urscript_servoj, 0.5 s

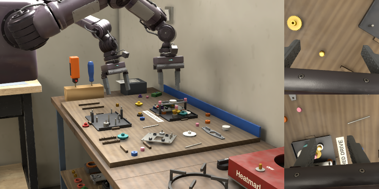R joints 117 12 -140 66 -70 37 62, 604 -221 164, -5 -16 -99, -96 27 0, 54. L joints 110 28 -126 93 -46 19 -97, 543 82 106, 7 -28 -96, -97 -26 0, 110. Torso joints 728. Base. Camera -254 -1377 487, 52 82 -24, 84 -54 -1
servoj([2.0340, 0.2144, -2.4493, 1.1439, -1.2150, 0.6478, 1.0847]) # right
rq_move(130) # right
servoj([1.9280, 0.4884, -2.1907, 1.6225, -0.8093, 0.3358, -1.6850]) # left
rq_move(0) # left
set_torso([0.728])
set_base([0.000, 0.000, 0.0000])

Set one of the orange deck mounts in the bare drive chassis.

servoj([1.7909, 0.2889, -2.2989, 0.9071, -1.1149, 0.2713, -0.0621]) # right
rq_move(180) # right
servoj([1.8400, 0.4618, -2.2128, 1.4412, -0.8628, 0.4730, -2.2342]) # left
rq_move(139) # left
